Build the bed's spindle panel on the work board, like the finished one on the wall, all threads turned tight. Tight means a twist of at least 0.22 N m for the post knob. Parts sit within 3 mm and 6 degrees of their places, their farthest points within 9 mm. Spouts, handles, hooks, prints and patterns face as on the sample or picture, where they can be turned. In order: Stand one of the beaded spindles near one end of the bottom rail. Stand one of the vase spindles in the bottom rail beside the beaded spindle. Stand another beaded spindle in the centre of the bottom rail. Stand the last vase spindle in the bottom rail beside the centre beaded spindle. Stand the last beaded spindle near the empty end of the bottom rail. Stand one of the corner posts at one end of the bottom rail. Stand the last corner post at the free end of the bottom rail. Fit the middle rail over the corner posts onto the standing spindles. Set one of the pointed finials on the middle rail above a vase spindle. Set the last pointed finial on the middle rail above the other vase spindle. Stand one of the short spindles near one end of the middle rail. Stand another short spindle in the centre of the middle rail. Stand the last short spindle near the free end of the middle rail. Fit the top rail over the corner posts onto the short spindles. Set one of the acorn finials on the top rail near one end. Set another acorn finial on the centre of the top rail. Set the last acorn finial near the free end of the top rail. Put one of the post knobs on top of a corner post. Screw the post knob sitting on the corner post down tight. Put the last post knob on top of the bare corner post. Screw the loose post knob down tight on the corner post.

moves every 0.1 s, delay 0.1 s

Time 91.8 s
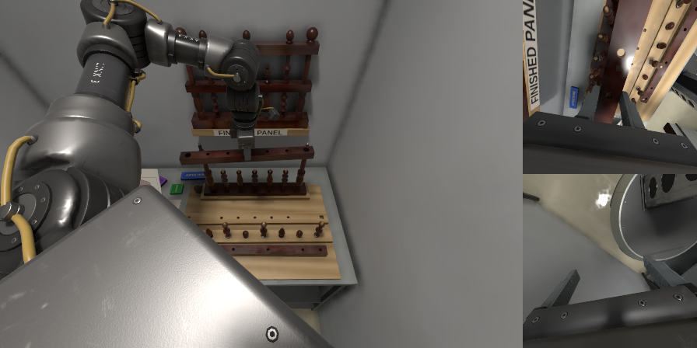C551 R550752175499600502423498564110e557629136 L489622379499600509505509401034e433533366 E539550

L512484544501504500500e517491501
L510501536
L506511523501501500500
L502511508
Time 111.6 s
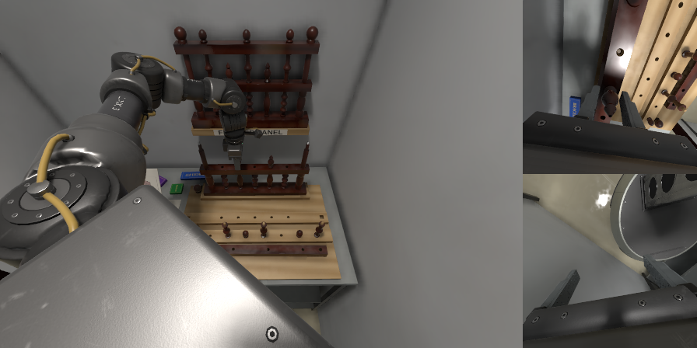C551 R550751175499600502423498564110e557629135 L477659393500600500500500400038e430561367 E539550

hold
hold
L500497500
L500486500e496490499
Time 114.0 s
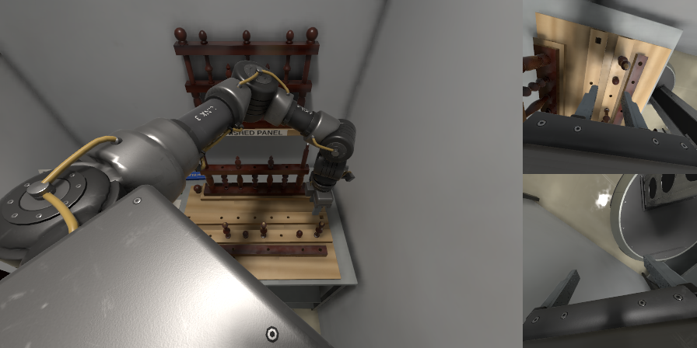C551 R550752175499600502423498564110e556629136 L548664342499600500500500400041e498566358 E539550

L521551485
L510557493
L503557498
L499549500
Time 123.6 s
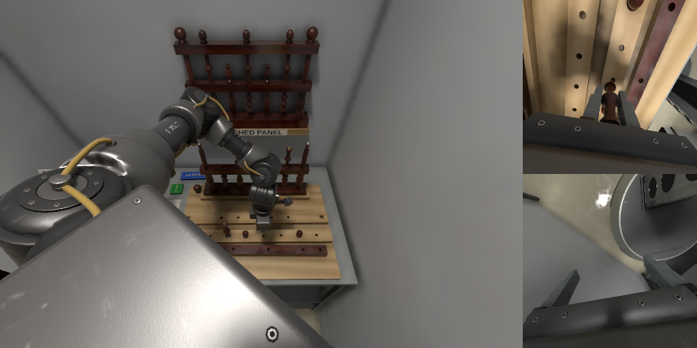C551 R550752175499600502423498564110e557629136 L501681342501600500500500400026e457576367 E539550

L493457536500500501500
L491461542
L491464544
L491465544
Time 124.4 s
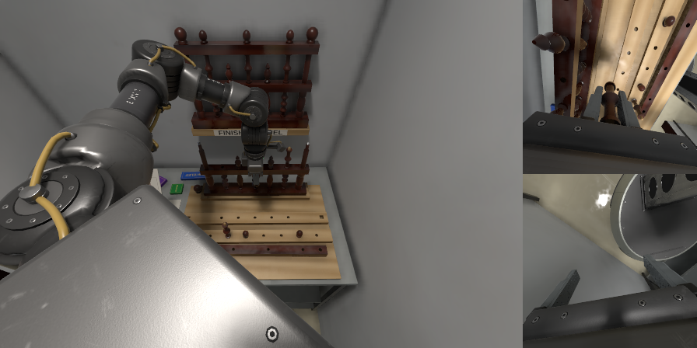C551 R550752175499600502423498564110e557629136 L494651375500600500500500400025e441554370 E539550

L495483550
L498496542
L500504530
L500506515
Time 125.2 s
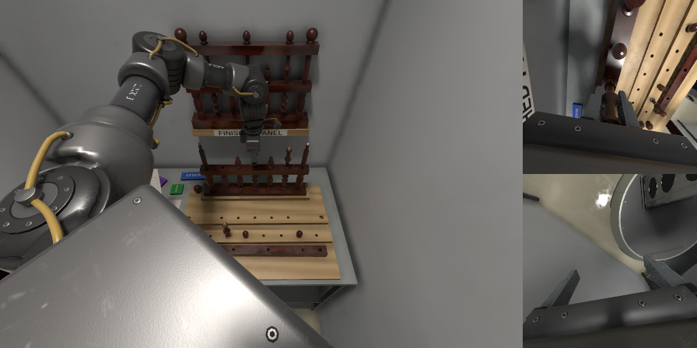C551 R550752175499600502423498564110e557630136 L493649393500600500500500400025e444552370 E539550

L500503500
L500509500
L500512499
L500512499
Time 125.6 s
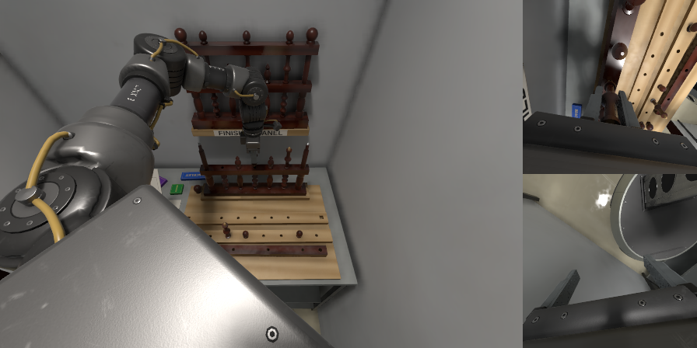C551 R550752175499600502423498564110e557630136 L493652393500600500500500400025e444554370 E539550

L500511500
L499511501
L499511501
L498514501
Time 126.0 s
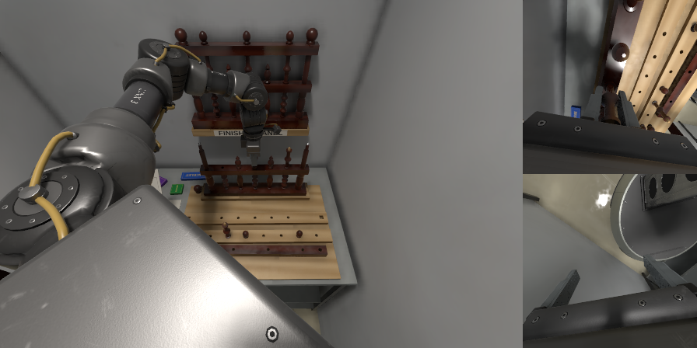C551 R550752175499600502423498564110e557630137 L493655394500600500500500400025e445556371 E539550

L498514501
hold
L498510501
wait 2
L499505500
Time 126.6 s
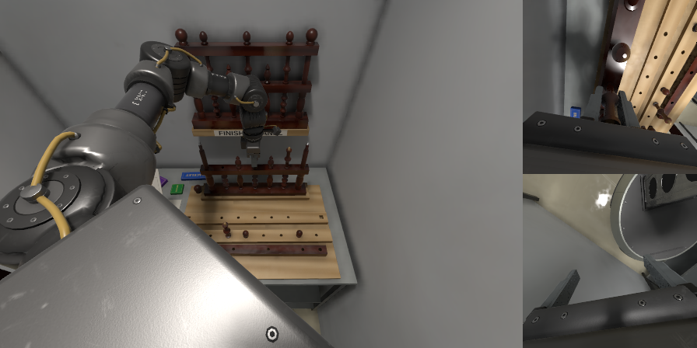C551 R550753176499600502423498564110e557630137 L493656394500600501500501400025e445557371 E539550

L499501500500500500515
L500500500
hold
hold
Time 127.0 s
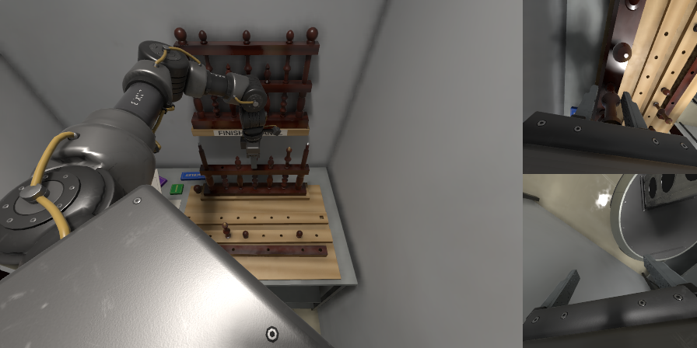C551 R550752175499600502423498564110e557629135 L493656393500600500500500400040e445556369 E539550

hold
hold
L500498500
L499487500
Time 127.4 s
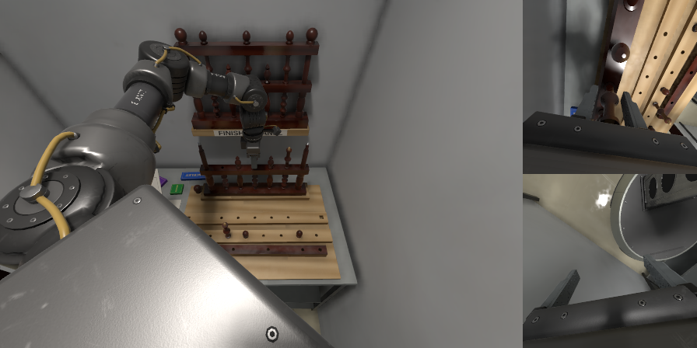C551 R550752175499600502423498564110e557630136 L493655393500600501500501400040e445556370 E539550

L500471500e496479499
L500455500e493471499
L500445498
L499441495e492466496
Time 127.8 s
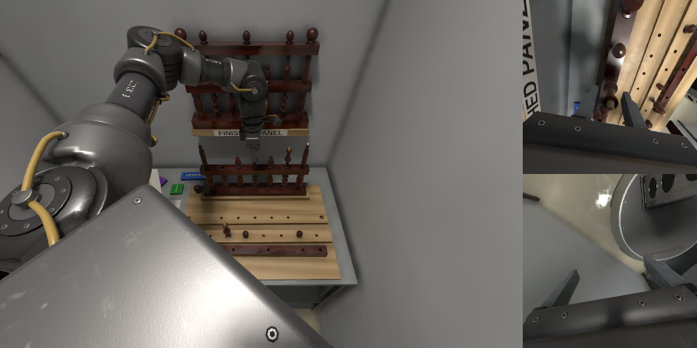C551 R550753175499600502423498564110e556630136 L493640393501600501500501400040e442547370 E539550

L495445490e491464494
L488468476e481476493
L482494462
L477518454
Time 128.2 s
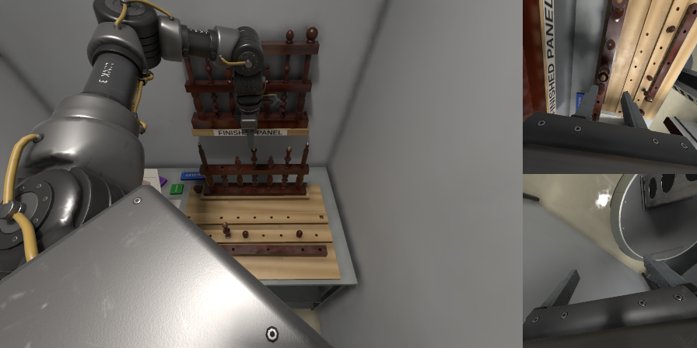C551 R550752175499600502423498564110e556629136 L489626384500600501500501400040e434537367 E539550

L478530455
L479538457
L480538458
L480537457
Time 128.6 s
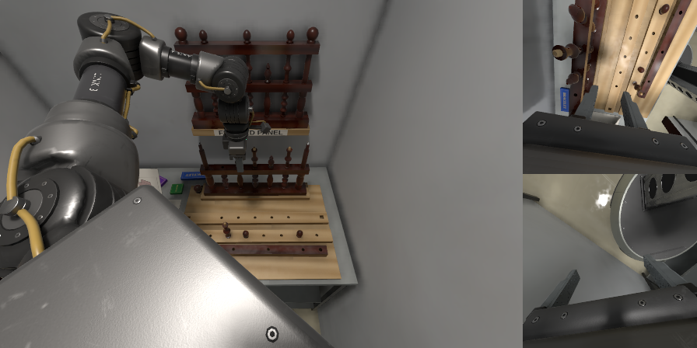C551 R550752175499600502423498564110e557629135 L481639367500600501500501400040e425545366 E539550

L480537456
L480538456
L480538458
L482541462
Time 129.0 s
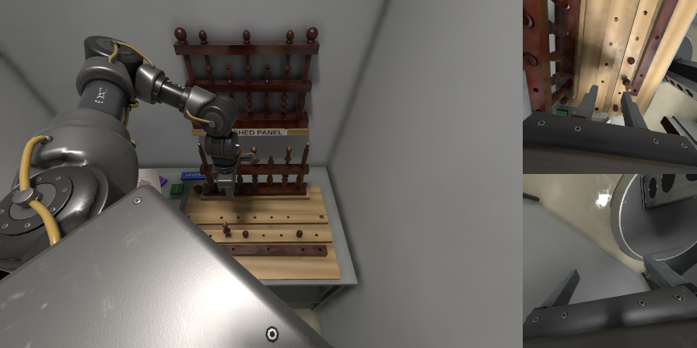C551 R550752175499600502423498564110e557629136 L472654350500600501500501400040e422555365 E539550

L484546467
L488552475
L491556482
L495558490
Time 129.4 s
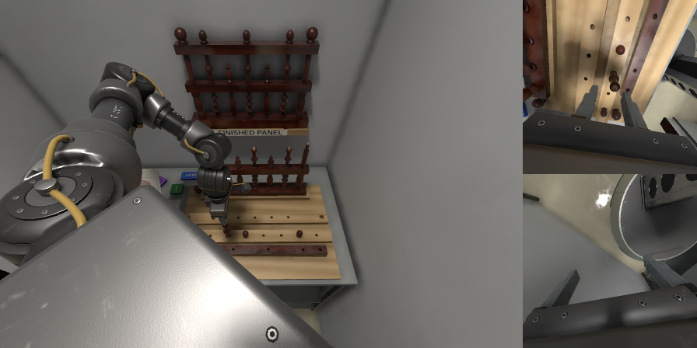C551 R550752175499600502423498564110e557629136 L467674339500600501500501400040e423569364 E539550

L498556496
L500548500
L500535500
L501519500e507510499
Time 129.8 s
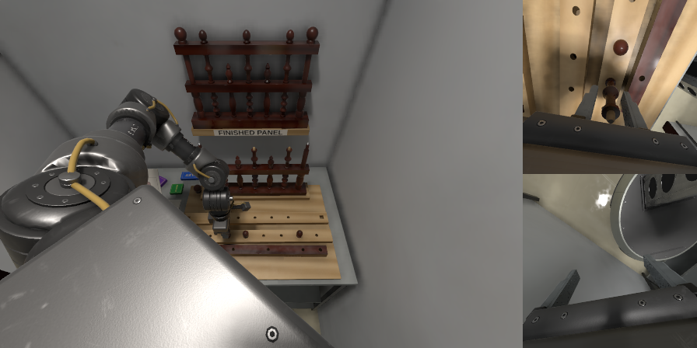C551 R550752175499600502423498564110e557629135 L467694338500600500500500400040e426582362 E539550

L500507500
L501501500500500500500
hold
hold
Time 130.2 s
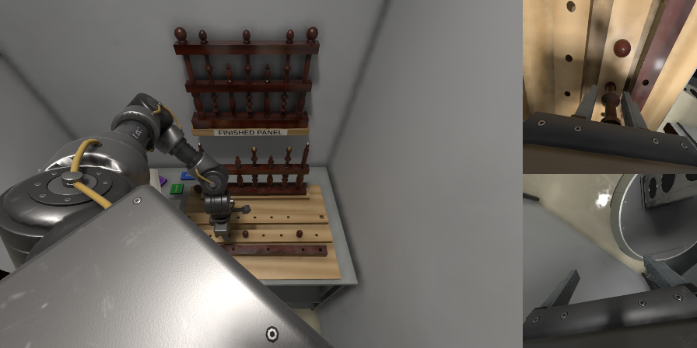C551 R550752175499600502423498564110e557629136 L467695338500600500500500400040e427583362 E539550

L500499500500500500460
hold
hold
L500497500
L500486501500499500500
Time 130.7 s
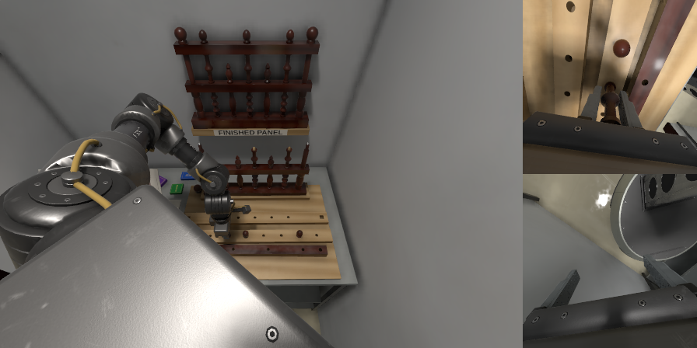C551 R550752175499600502423498564110e557629136 L467695338500600500500500400026e427582362 E539550

L500472504500497500500
L499458511500494500500
L498451519500493500500
L497451529500492500500
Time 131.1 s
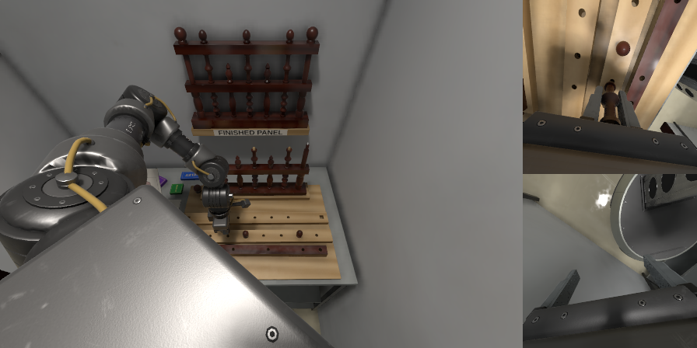C551 R550752175499600502423498564110e557629136 L466683341500600501506501400026e421573363 E539550

L495455537500492501500e481465499
L494461544499492501500
L495465548500493500500
L495466549500493500500
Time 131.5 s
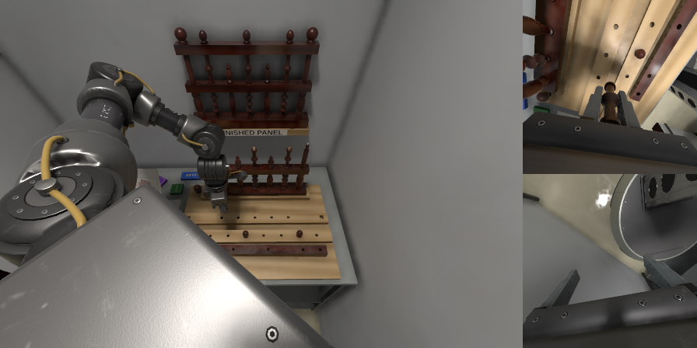C551 R550752175499600502423498564110e557629136 L465666356500600500516500401026e414561362 E539550

L494466549500493500500
L494466549500493501500
L494467549500493501500
L495469550501493500500
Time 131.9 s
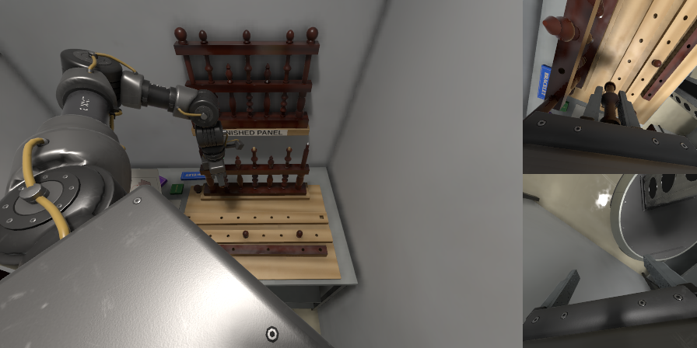C551 R550752175499600502423498564110e557629136 L463652375500600500526500403026e411554361 E539550

L495475547501493500500
L496493535501495500500e511494504
L497511521500497501500
L499515509
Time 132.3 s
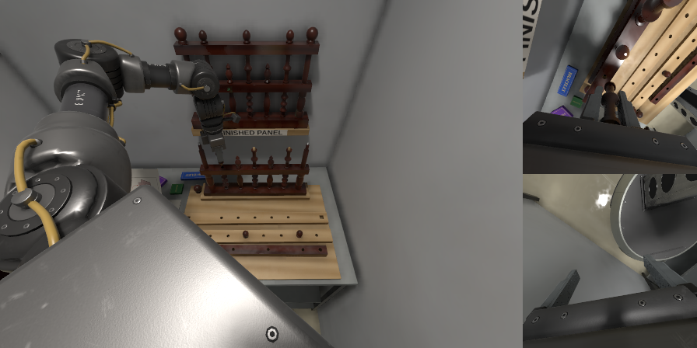C551 R550752175499600502423498564110e557629136 L461646392500600500533500406026e415552363 E539550

hold
hold
hold
hold
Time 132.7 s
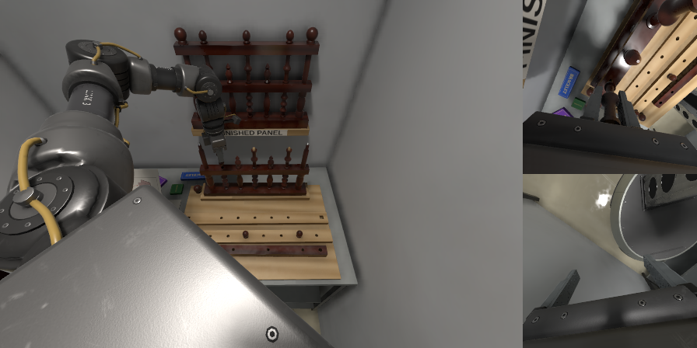C551 R550752175499600502423498564110e557629136 L461649393500600500534500406026e415553363 E539550

hold
hold
L501500500
hold
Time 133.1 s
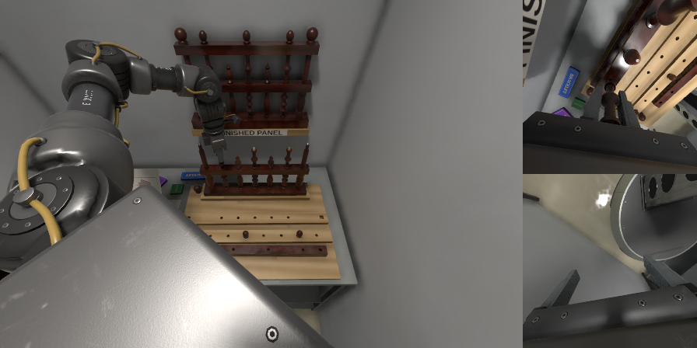C551 R550752175499600502423498564110e557629136 L461649393500600500534500406026e415553363 E539550

hold
hold
L500506500
L500511500
L500513499
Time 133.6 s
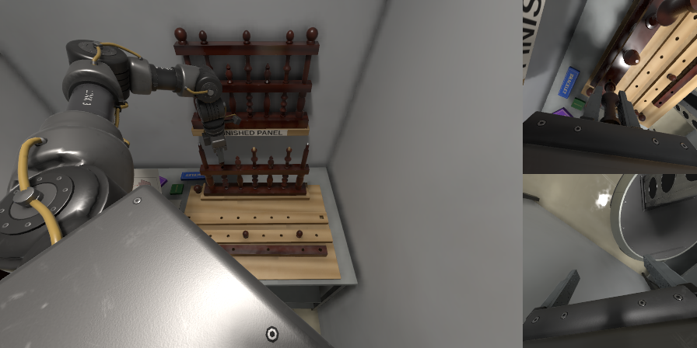C551 R550752175499600502423498564110e557629136 L461650393500600500534500406026e416554363 E539550

L500511499
L499510500
L499510501
L498512501
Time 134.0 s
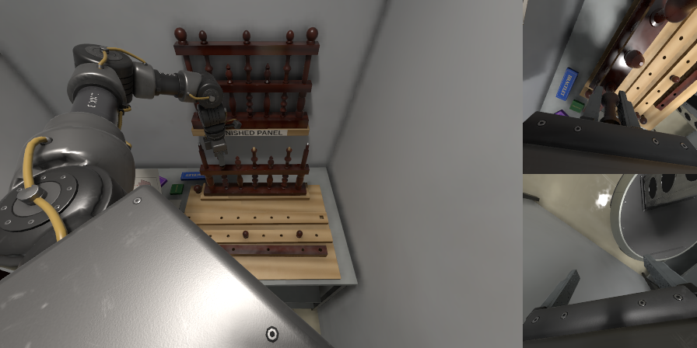C551 R550752175499600502423498564110e557629136 L461654393500600500534500406026e417556364 E539550

L498514501
L498512501500499500500
hold
hold
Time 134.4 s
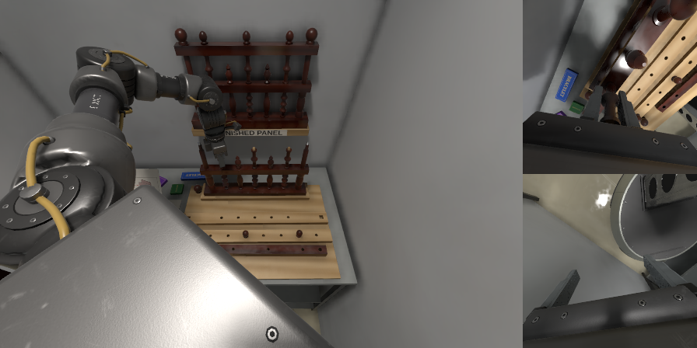C551 R550752176499600502423498564110e556630137 L460656394500600501534501406026e416557364 E539550

L499505500
L500501499499500500514
L501500499
hold
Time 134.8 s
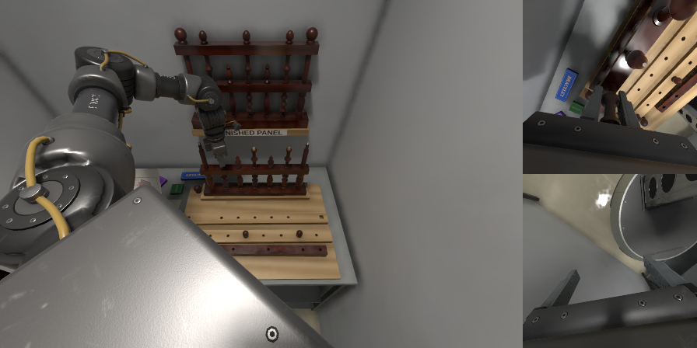C551 R550752175499600502423498564110e557629136 L461655393500600500534500406033e416556363 E539550

hold
L500499499
hold
L500498500
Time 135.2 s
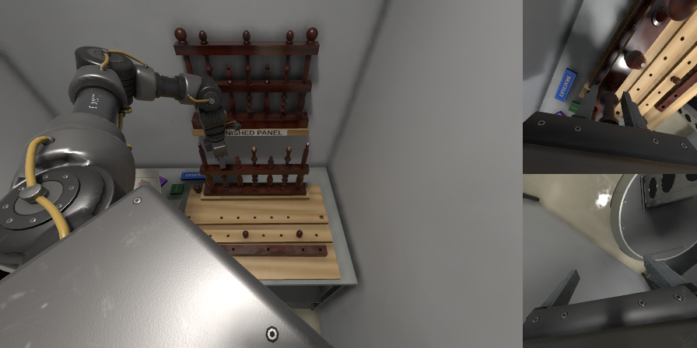C551 R550752175499600502423498564110e557629136 L461655393500600500534500406040e416556364 E539550

L500487501500501500500
L500473500500502500500
L500457500500503500500
L500448498500504500500e490476495
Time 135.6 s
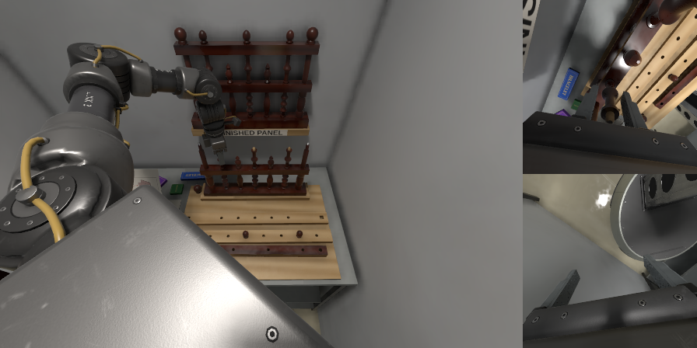C551 R550752175499600502423498564110e557629136 L461646393500600500532500405040e414553362 E539550

L500445493500504500500e491470494
L500452484500505501500e489477493
L503472468500505501500
L507495455500505500500
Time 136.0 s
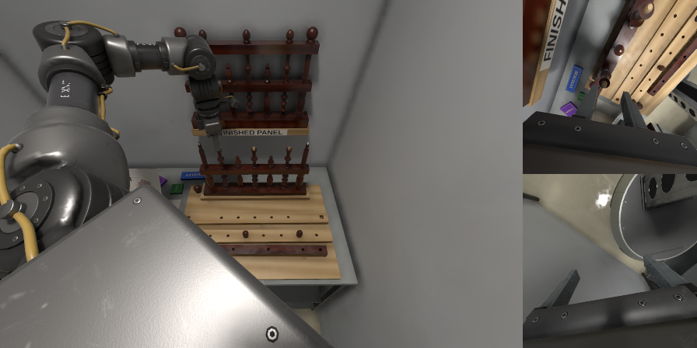C551 R550752175499600502423498564110e557629136 L461627387500600501526501403040e409544360 E539550

L513517454499504500500
L521531460499504500500
L526539464499505501500
L528540466499505500500
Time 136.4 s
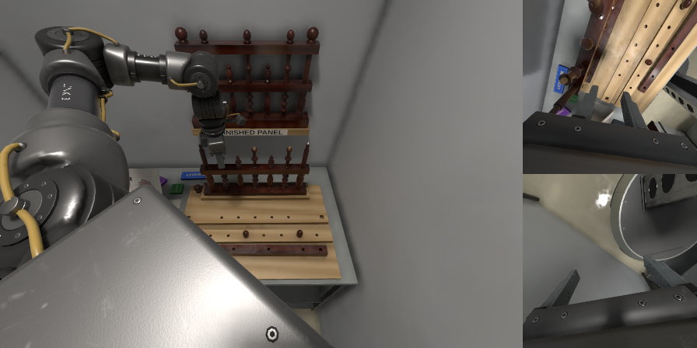C551 R550751175499600502423498564110e557629136 L468637370500600501520501402040e413548362 E539550

L528540467500504500500
L527539467500504499500e536516514
L526539467500504499500
L526539466500504499500
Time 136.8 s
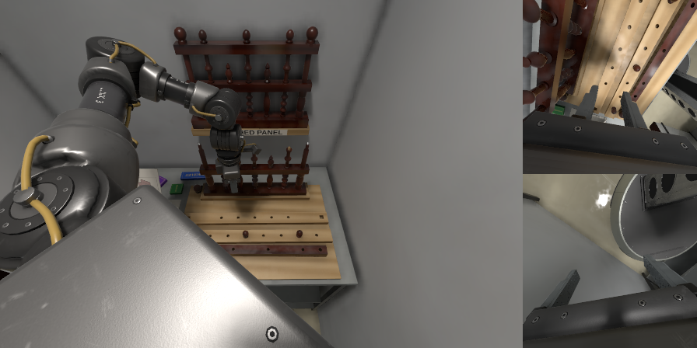C551 R550752175499600502423498564110e557629136 L479653357500600501514501401040e427555367 E539550

L527539467499504500500
L528539468499505500500
L527539468500505500500
L526539467500504499500
